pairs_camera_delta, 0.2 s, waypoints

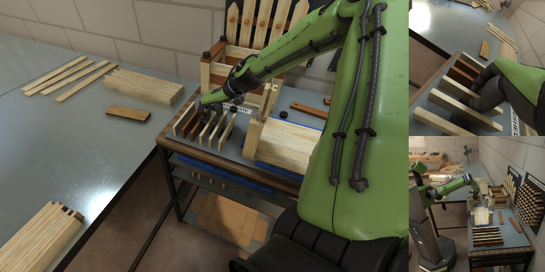R 21 -56 687, -2 70 72, -91 -31 28, 14, tips 15 32 125, 23 61 125, 6 62 125, -10 41 66. Base. Head -35 47. Camera 1370, 0 -68 -73

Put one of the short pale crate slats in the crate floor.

position x=+0 y=+2 z=+3 rotation rx=+0.4 ry=+0.4 rz=-0.4 grip=+1 thumb thumb_x=+0 thumb_y=+0 thumb_z=+0 index index_x=+0 index_y=+0 index_z=+0 middle middle_x=+0 middle_y=+0 middle_z=+0 ring ring_x=+0 ring_y=+0 ring_z=+0 | base forward=+0 left=+0 turn_left=+0.0
